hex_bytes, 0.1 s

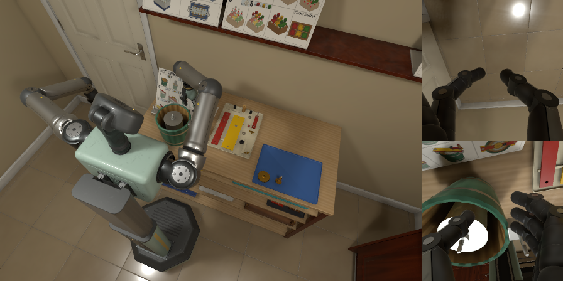R -91 1084 921, 2 100 -4, 89 -4 -45, 48, tips 0 -33 145, 23 32 146, 0 32 147, -23 32 146. L -679 1275 965, -1 100 1, -50 0 -87, 19, tips 0 19 145, 23 -102 129, 0 -17 147, -23 -103 129. Base. Camera 1327, 2 85 53, 100 -3 0

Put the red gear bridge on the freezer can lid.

8818D98AE80880A7E59E28008008008008008008008008008008008007FE804800800800800D93800800800800800800800800800800800800800800800
